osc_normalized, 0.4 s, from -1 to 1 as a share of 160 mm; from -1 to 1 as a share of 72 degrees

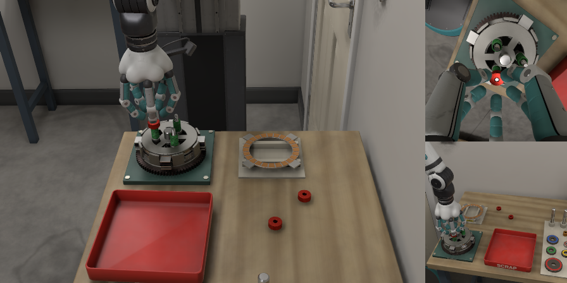R 476 -40 977, 0 1 -100, 92 -40 0, 31, tips 0 -24 146, 22 -7 146, 14 20 146, -13 19 146, -22 -8 146. Base. Camera 1372 173 1562, -80 -8 -59, -7 100 -5

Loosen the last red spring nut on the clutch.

[0.002, -0.001, -0.092, 0.000, 0.000, -0.063, 0.60, 0.000, 0.000, 0.000, 0.000, 0.000, 0.000, 0.000, 0.000, 0.000, 0.000, 0.000, 0.000, 0.000, 0.000, 0.000, 0.000, 0.000, 0.000]
